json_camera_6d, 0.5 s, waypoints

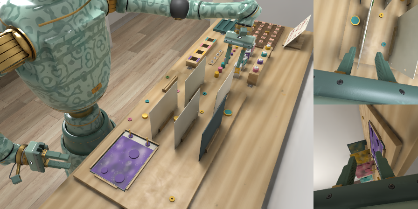R -306 193 873, 98 17 3, -14 72 68, 40. L 315 -173 1075, -20 91 37, -86 -34 39, 41. Base. Camera 813, -3 -73 -69
{"right": {"position": [-0.306, 0.193, 0.873], "rotation": [-0.097, 0.678, -0.729, -0.143, 0.715, 0.684], "gripper": 0.040}, "left": {"position": [0.315, -0.173, 1.075], "rotation": [-0.476, 0.241, -0.846, -0.857, -0.342, 0.385], "gripper": 0.041}, "base": [0.000, 0.000, 0.000]}

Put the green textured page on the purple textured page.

{"right": {"position": [-0.265, 0.117, 0.819], "rotation": [0.092, 0.282, -0.955, 0.107, 0.951, 0.291], "gripper": 0.040}, "left": {"position": [0.321, -0.147, 1.094], "rotation": [-0.477, 0.242, -0.845, -0.857, -0.341, 0.386], "gripper": 0.041}, "base": [0.000, 0.000, 0.000]}
